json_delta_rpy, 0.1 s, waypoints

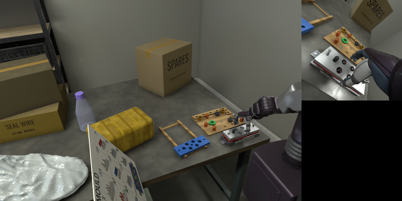R 468 -146 60, -1 1 -100, 99 14 -1, 68, tips 13 -1 105, 20 80 106, 5 80 105, -8 34 55, -18 32 50. Base. Camera -256 405 741, 84 -14 -52, -20 -98 -7

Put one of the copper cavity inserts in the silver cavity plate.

{"arm": {"position": {"x": 19.3, "y": -12.8, "z": 24.3}, "rotation": {"roll": 0.1, "pitch": 0.1, "yaw": 6.1}, "grip": 0.74, "thumb": {"thumb_x": 0.0, "thumb_y": 3.0, "thumb_z": 0.2}, "index": {"index_x": -0.1, "index_y": -2.6, "index_z": 0.1}, "middle": {"middle_x": 0.0, "middle_y": -4.0, "middle_z": 0.0}, "ring": {"ring_x": -0.1, "ring_y": -0.4, "ring_z": 0.3}, "little": {"little_x": 0.8, "little_y": -0.6, "little_z": -1.0}}, "base": {"forward": 0.0, "left": -0.1, "turn_left": 0.0}}
